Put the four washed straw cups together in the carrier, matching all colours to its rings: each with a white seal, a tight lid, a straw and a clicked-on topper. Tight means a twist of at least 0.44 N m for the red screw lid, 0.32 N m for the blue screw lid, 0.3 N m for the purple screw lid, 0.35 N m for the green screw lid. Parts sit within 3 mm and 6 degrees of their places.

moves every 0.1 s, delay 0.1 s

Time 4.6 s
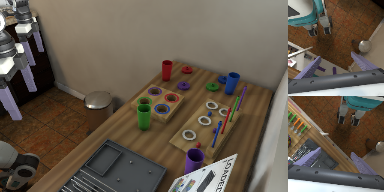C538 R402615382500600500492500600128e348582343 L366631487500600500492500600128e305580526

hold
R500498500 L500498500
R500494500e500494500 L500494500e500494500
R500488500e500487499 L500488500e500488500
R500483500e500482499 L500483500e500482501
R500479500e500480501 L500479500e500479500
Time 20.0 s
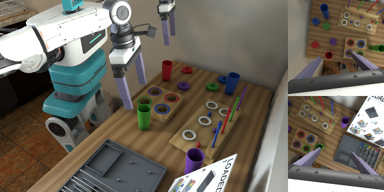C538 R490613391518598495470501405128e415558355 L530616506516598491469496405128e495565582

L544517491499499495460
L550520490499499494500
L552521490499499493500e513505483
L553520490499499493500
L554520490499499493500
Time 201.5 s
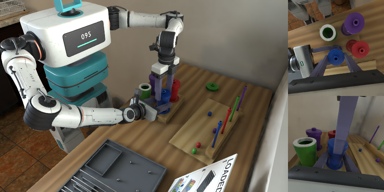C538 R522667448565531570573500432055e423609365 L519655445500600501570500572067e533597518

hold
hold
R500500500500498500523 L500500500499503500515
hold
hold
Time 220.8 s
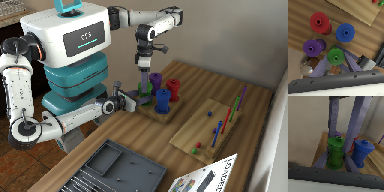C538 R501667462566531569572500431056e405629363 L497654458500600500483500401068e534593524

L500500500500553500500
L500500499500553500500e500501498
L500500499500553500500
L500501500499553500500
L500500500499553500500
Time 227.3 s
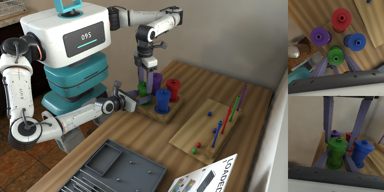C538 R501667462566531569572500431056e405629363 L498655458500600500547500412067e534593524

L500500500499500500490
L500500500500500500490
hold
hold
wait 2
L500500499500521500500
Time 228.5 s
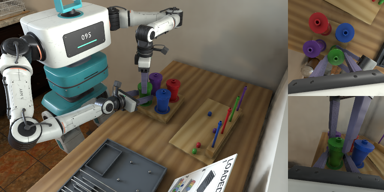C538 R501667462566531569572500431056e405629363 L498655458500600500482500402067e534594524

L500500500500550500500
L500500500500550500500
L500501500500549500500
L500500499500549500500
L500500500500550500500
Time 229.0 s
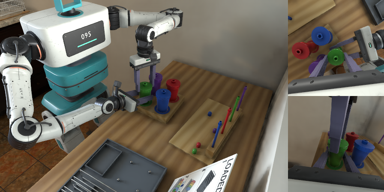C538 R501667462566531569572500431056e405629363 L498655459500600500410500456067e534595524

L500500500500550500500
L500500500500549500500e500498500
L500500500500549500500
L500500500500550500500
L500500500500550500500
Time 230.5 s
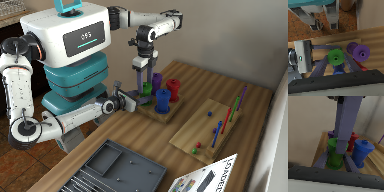C538 R501667462566531569572500431056e405629363 L498655458500600500561500580067e534597524

L500500500500517500500
L500500500500515500500
L499500500500510500500
hold
hold
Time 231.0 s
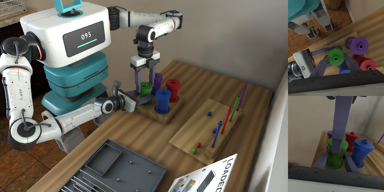C538 R501667462566531568572500430056e404630363 L498655459500600500580500560067e534598524

L500500499500507500500
L500500499500513500500
L500500500500510500500
hold
hold
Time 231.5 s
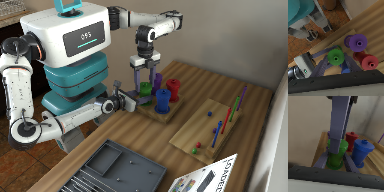C538 R501667462566531568571500430055e404631364 L497655458500600500586500551067e534598523

L500500500500509500500
L500501500500515500500e500497500
L500501500500511500500
hold
hold
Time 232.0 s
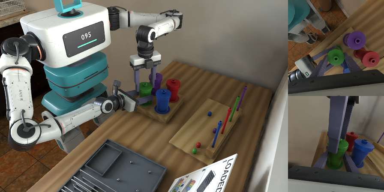C538 R501667462567531567571500429055e403632364 L498655458500600501591500541067e534597523

R500500501500498500523 L500500500499503500515
hold
hold
hold
hold
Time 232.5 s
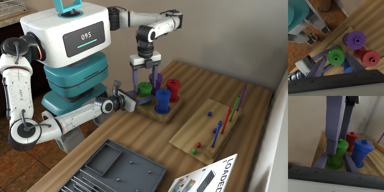C538 R501667462567531568571500430063e404631364 L497655458499600500592501539082e534597524

hold
hold
hold
R494497494 L500493500
R488494487 L500484500
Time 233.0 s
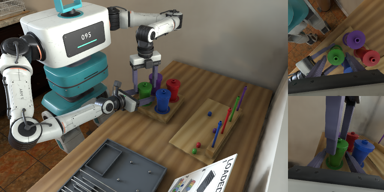C538 R501667462566531569572500431078e405630363 L498655458500600500592501538082e534597524

R478490477 L500472500
R471484470 L500465500
R476471475 L500470500
R485460485 L500480500
R493454494 L500490501
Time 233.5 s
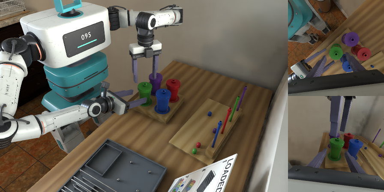C538 R490658450566531568572500430078e393616355 L497642458500600499592500538082e534591523

R498452498
R500462500 L500500500
R500476501
R500489501
R500496501
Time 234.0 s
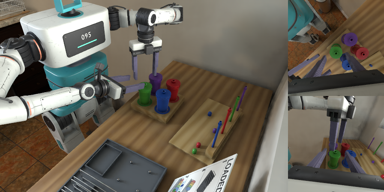C538 R488638448566531568572500431078e391597351 L498639458500600500592501538082e533589522

R500499500
hold
hold
B500500501
B500500506
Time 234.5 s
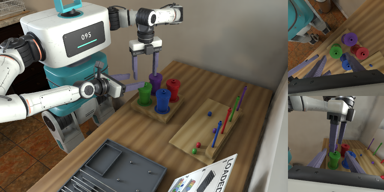C538 R488636448566531569572500431078e391596351 L498639458500600500592501538082e533589522

B500500515
B500500526
R500500501 B500500537
L500500501 B500500547
R500500501 B500500556
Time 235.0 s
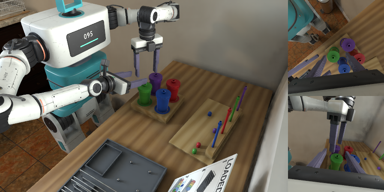C538 R491636456559531574578500438078e401596351 L499639467500600500588500547082e530589532

B500500563
R501500501 B500500569
B500500573
L500500501 B500500576
B500500578
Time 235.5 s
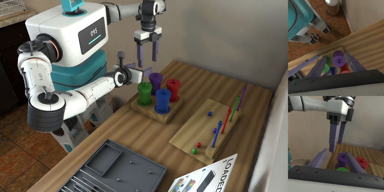C538 R495636478538531587592500460078e434597353 L501639491500600499574501568082e515589560

B500500579
B500500577
B500500573
B500500568
B500500563
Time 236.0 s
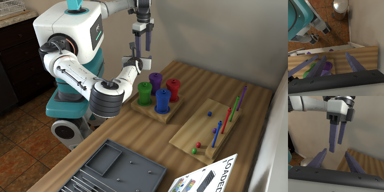C538 R493636503512531594599500488078e471597366 L495639517500600499551501586082e488589588

B500500555
R500500499 L500500500501500500500 B500500546
L500500499 B500500537
B500500527
B500500516
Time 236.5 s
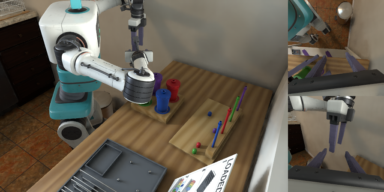C538 R488637518494531595600500506078e492597380 L487639532500600500535500594082e466589601

R500500499 L501500499
hold
hold
hold
R504498494498502500460
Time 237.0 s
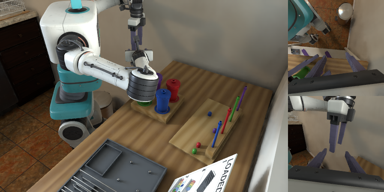C538 R488637519493531595600500508078e495596382 L487639533500600500533500594082e463589602

R509495485496505501460
R517490473494509501460
R523487464492512501472
R526486459490514502500
R528485457489515502500
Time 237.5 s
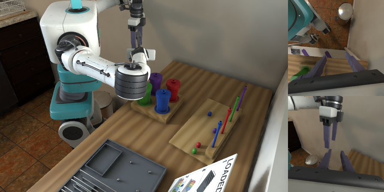C538 R496632506506541591600502492038e487588373 L487639533500600500533500594082e463589602

R528486456489515502500e464481475
R528487455489515503500e466492477
R528489453490515504500e468501480
R528491452490515504500e471504482
R528494451490515505500
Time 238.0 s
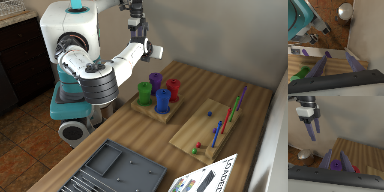C538 R511625481528558577593503464036e468580360 L486639533500600500533500594082e463589602

R529496451491515506500
R529498450492515507500
R528500450492515508500
R527501451492515509500
R527502451492516509500
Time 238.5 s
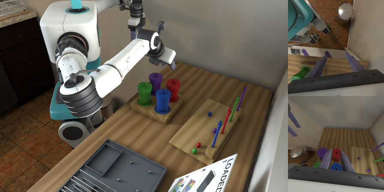C538 R525623454538572558579507439036e458584354 L486639533500600500533500594082e463589602

R527503451492516509500e500494501
R527503451492515509500
R526502451492515509500
R525502451492515509500
R525502451492515508500
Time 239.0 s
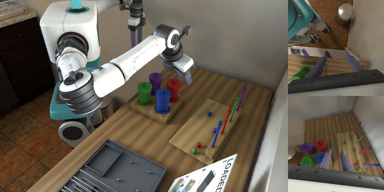C538 R539624428537585537558510419036e458583354 L486639533500600500533500594082e463589602

R525502451492516508500e511485508
R525502451492516509500
R525501451492515509500
R525503451493515509500
R524505452493515508500
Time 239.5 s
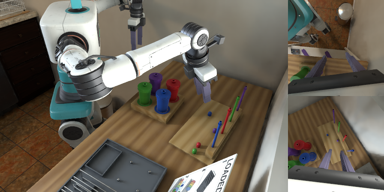C538 R552625402529594516531506405036e465576359 L486639533500600500533500594082e463589602

R521509457493514508500
R517512464494513507500
R512512476496510505500
R506510486497506503500
R503506494498503502500
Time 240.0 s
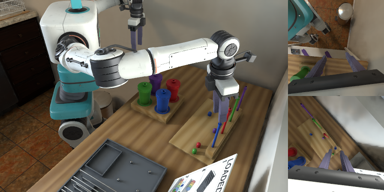C538 R561630383518598503509501400036e475572366 L487639533500600500533500594082e463589602

R502503497
R501502499
hold
hold
hold
hold
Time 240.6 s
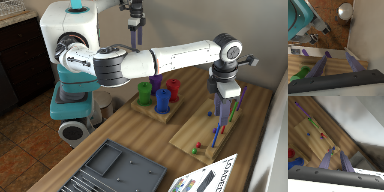C538 R562632382517599501508500400036e476573367 L486639533500600500533500594082e463589602

R502500504
R504500508500499500500
R505500508
R504499505500499500500
R502499502
R500500501
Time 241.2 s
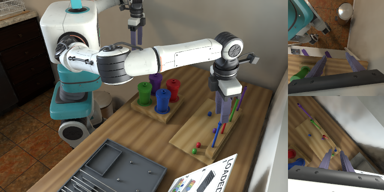C538 R563632385517599501509500400036e478572369 L487639533500600500533500594082e463589602

hold
hold
hold
R500507500
R500515500
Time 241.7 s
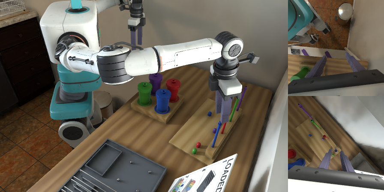C538 R563632385517598501509500400036e478572369 L486639533500600500533500594082e463589602

R500522500
R500524500
R500519501
R500511500
hold
